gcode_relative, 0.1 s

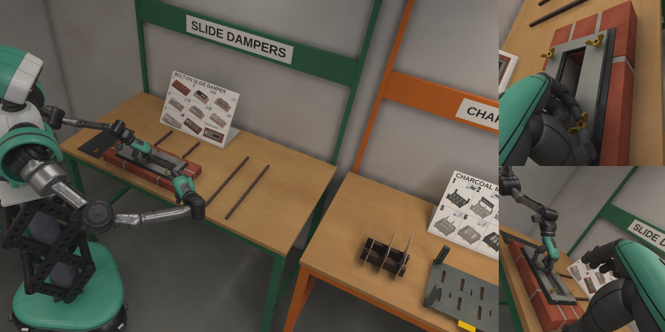R 475 -301 238, -1 65 -76, 0 76 65, 96, tips 15 -8 124, 21 102 125, 4 103 125, -13 103 121, -27 98 105. L 458 94 60, -1 0 -100, -93 37 1, 3, tips 18 -33 107, 18 -57 108, 7 -45 63, -10 -43 56, -22 -42 51. Base. Camera 120 -1430 1397, 39 64 -66, 88 -46 8

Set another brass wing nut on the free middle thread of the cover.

T1 G91 G1 X0.0 Y0.0 Z0.0 A0.0 B0.0 C0.0 S96.0
T2 G91 G1 X0.1 Y0.0 Z-0.9 A0.0 B0.0 C0.0 S0.0
